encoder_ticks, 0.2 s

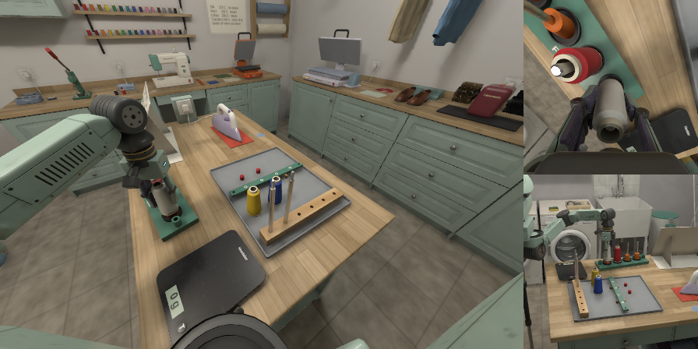R joints -67 104 71 107 71 103 155, 663 84 978, 0 0 -100, -34 -94 0, 43. Torso joints 616. Base. Head -24 40. Camera 234 -34 1355, 70 -31 -64, -40 -91 0
1286,3231,2860,3269,2854,3219,3814,43,616,0,0,2048,1777,2502

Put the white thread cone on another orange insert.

1284,3222,2868,3279,2863,3210,3811,34,616,0,0,2048,1778,2502
